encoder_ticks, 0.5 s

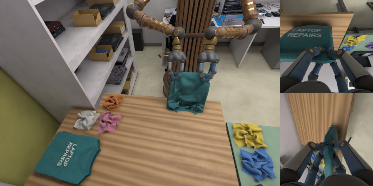R joints 42 70 -103 102 34 -69 -63, 801 -144 1016, 57 0 -82, -58 70 -40, 9, tips 0 -10 179, 18 4 179, 2 18 179, -14 1 180. L joints 31 44 -76 98 16 -84 7, 800 54 1017, 58 0 -82, -58 71 -40, 7, tips 0 11 180, 15 1 178, -2 -16 179, -17 -3 180. Torso joints 504. Base. Camera 1554 -151 1699, -63 -22 -74, -21 97 -11
2527,2847,879,3208,2437,1269,1330,9,0,-10,179,18,4,179,2,18,179,-14,1,180,2398,2553,1183,3166,2232,1088,2130,7,0,11,180,15,1,178,-2,-16,179,-17,-3,180,504,0,0,2048

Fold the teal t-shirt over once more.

2527,2842,877,3203,2433,1272,1329,0,0,11,165,-14,0,159,0,-11,159,18,0,158,2400,2549,1179,3162,2229,1094,2130,0,0,-12,165,-13,0,159,0,15,158,14,0,158,558,0,0,2048
